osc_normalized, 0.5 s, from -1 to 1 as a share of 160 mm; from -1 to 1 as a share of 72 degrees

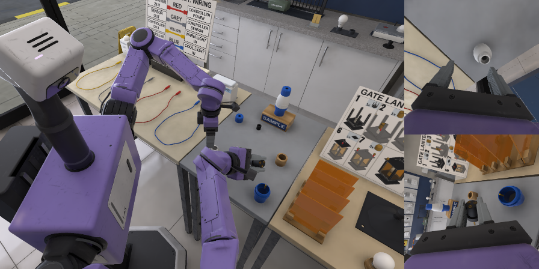R 535 109 139, 82 33 -48, -12 -71 -69, 26. L 376 264 105, -1 0 -100, 0 -100 0, 78. Base. Camera 339 -349 769, 1 68 -73, 100 -2 0

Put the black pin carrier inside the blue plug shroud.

[0.037, -0.239, 0.008, -0.468, -0.308, 0.074, 0.64, 0.000, 0.000, 0.000, 0.000, 0.000, 0.000, -0.66, 0.000, 0.000, 0.000]
